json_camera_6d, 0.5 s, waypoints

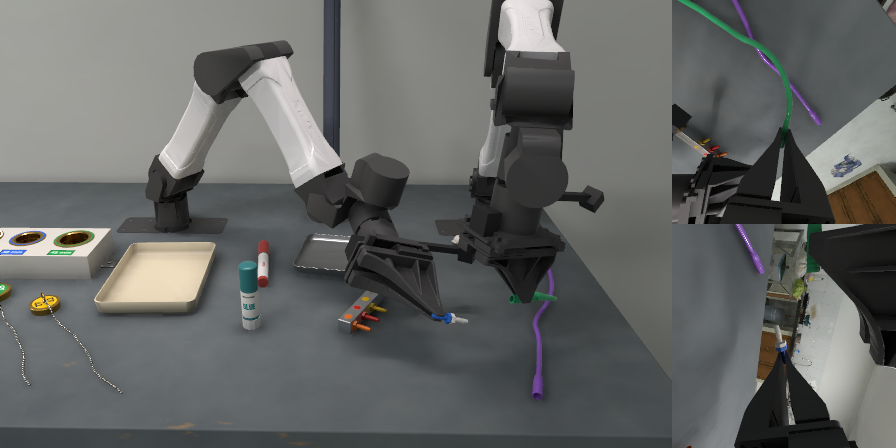R 122 107 728, 19 60 -78, 34 -78 -52, 5. L 233 84 734, -11 93 35, 37 37 -85, 7. Camera 477, 0 -91 -42
{"right": {"position": [0.122, 0.107, 0.728], "rotation": [0.920, 0.171, 0.352, 0.343, -0.785, -0.516], "gripper": 0.005}, "left": {"position": [0.233, 0.084, 0.734], "rotation": [0.923, -0.037, 0.383, 0.369, 0.367, -0.854], "gripper": 0.007}}

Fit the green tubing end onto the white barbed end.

{"right": {"position": [0.146, 0.092, 0.740], "rotation": [0.960, 0.204, 0.191, 0.264, -0.885, -0.383], "gripper": 0.003}, "left": {"position": [0.242, 0.073, 0.741], "rotation": [0.993, 0.052, 0.105, 0.082, 0.326, -0.942], "gripper": 0.005}}
